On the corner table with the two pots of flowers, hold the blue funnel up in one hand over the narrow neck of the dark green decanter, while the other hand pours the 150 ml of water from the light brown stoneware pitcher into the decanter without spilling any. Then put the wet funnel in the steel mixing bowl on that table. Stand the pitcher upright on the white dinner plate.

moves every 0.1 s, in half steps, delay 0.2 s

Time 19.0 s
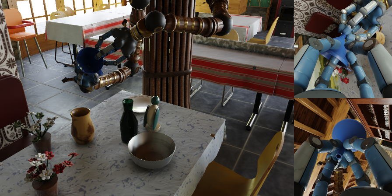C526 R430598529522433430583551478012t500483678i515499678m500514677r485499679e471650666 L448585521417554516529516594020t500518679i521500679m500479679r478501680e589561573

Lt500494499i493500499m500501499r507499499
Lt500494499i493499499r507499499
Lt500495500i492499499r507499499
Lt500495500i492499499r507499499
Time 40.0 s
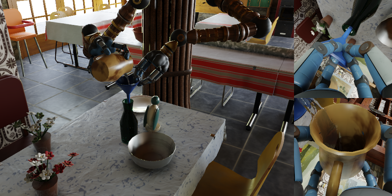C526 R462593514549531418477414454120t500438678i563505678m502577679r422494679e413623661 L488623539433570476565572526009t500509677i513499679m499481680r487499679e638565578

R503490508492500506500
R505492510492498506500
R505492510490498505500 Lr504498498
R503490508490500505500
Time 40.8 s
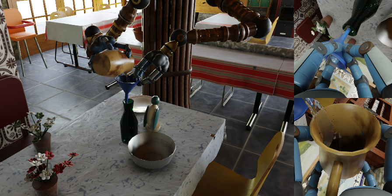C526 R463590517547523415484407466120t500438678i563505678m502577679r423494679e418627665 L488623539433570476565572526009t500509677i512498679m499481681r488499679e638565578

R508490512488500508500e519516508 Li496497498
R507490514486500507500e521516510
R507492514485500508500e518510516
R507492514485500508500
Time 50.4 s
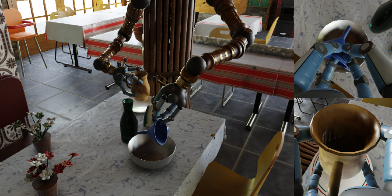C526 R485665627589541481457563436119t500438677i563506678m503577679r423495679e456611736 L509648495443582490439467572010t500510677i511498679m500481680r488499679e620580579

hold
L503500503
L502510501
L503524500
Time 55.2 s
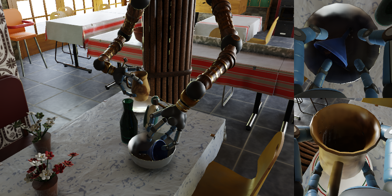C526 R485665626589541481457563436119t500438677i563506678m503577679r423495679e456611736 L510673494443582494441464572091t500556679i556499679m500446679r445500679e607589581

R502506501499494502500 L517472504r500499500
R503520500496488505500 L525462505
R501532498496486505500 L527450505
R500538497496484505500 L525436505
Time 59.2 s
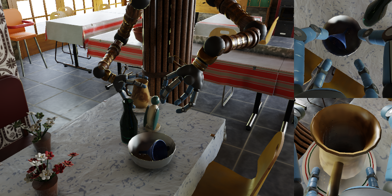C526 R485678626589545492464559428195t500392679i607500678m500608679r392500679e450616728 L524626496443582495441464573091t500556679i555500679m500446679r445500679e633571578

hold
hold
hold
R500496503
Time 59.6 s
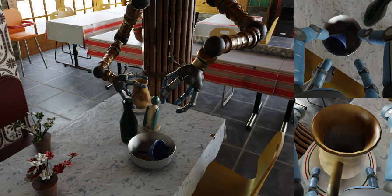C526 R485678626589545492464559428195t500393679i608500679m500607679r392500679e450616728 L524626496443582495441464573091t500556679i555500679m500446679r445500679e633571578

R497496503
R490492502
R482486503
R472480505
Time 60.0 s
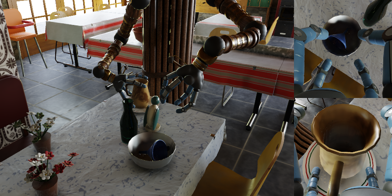C526 R485677626589545492464559428195t500393679i607500679m500607679r392500679e450616728 L524626496443582495441464573091t500556679i555500679m500446679r445500679e633571578

R461472506
R449462507
R445452506
R445444506
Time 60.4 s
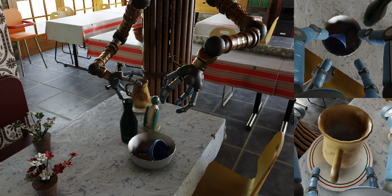C526 R478673627589545492463559428195t500393679i607500679m500607679r392500679e448615728 L524626496443582495441464573091t500556679i555500679m500446679r445500679e633571578

R449434507
R458424506
R466420506
R472426505e472476502
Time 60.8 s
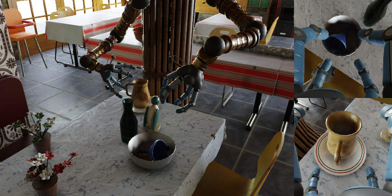C526 R465659628589546492463559428195t500393679i607500679m500607679r392500679e442611729 L524626496443582495441464573091t500556679i555500679m500446679r445500679e633571578

R478434505
R483452504
R492472503
R497486503
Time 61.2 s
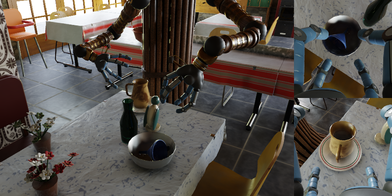C526 R458643628588546492463559428195t500393679i607500679m500607679r392500679e437606730 L524626496443582495441464573091t500556679i555500679m500446679r445500679e633571578

hold
hold
hold
hold
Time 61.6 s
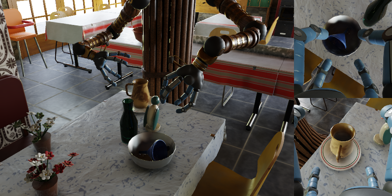C526 R458641628589545492463559428195t500393679i607500679m500607679r392500679e436605730 L524626496443582495441464573091t500556679i555500679m500446679r445500679e633571578

hold
R502500501
hold
hold
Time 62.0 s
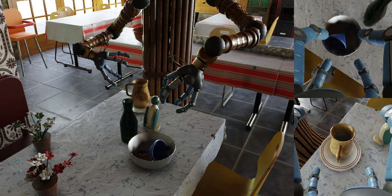C526 R458641628589545492464559428195t500393679i607500679m500607679r392500679e436605730 L524626496443582495441464573091t500556679i555500679m500446679r445500679e633571578

hold
hold
hold
hold
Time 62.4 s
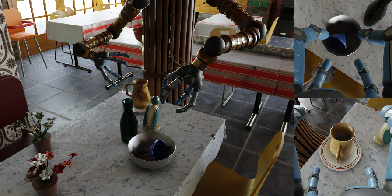C526 R458641628589545492464559428195t500393679i607500679m500607679r392500679e436605730 L524626496443582495441464573091t500556679i555500679m500446679r445500679e633571578

hold
hold
hold
hold
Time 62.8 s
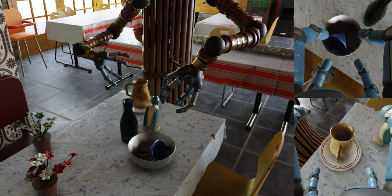C526 R458641628589545492464559428195t500393679i607500679m500607679r392500679e436605730 L524626496443582495441464573091t500556679i555500679m500446679r445500679e633571578

hold
hold
hold
hold
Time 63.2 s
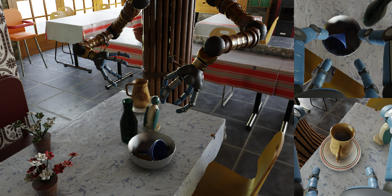C526 R458641628589545492464559428195t500393679i607500679m500607679r392500679e436605730 L524626496443582495441464573091t500556679i555500679m500446679r445500679e633571578

hold
hold
hold
hold
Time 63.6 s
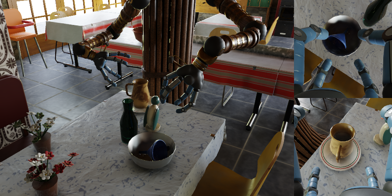C526 R458641628589545492464559428195t500393679i607500679m500607679r392500679e436605730 L524626496443582495441464573091t500556679i555500679m500446679r445500679e633571578

done
